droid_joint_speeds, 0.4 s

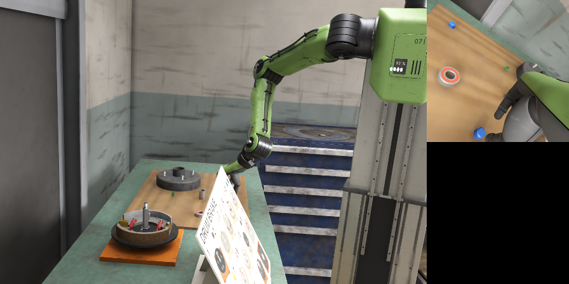R joints -63 52 106 -65 131, 40 -504 886, -14 0 -99, -1 -100 0, 14, tips 15 27 124, 15 67 126, 6 44 74, -10 41 66. Torso joints 896. Base. Camera 1294 -5 1380, -89 -40 -22, -42 90 6

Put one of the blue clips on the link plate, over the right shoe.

[0.21, -0.20, -0.19, 0.01, -0.15, 0.86, 0.000, 0.000, 0.000, 0.000, 0.000, 0.000, 0.000, 0.000, 0.000, 0.000, 0.000, 0.000, 0.000, 0.000, 0.000, 0.000]
